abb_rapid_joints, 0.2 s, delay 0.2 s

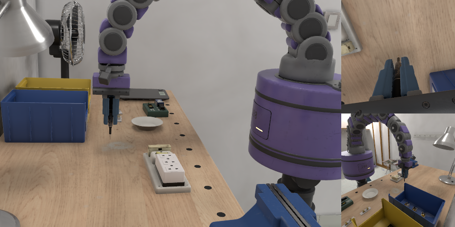R joints 13 18 -18 17 25 18 93, 617 79 109, 1 1 -100, 100 0 1, 14. Torso joints 200. Base. Camera 617 1091 443, -15 -94 -29, -99 14 6
MoveAbsJ [13.2,18.4,-18.3,16.9,25.1,17.9,93.0], vmax, fine, tool0;
g_MoveTo 13.6;
Set_torso [199.6];
Set_base [0.0,0.0,0.0];

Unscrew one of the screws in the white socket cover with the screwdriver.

MoveAbsJ [5.0,15.3,-19.0,19.5,32.3,18.0,105.3], vmax, fine, tool0;
g_MoveTo 4.2;
Set_base [0.0,-0.2,0.0];
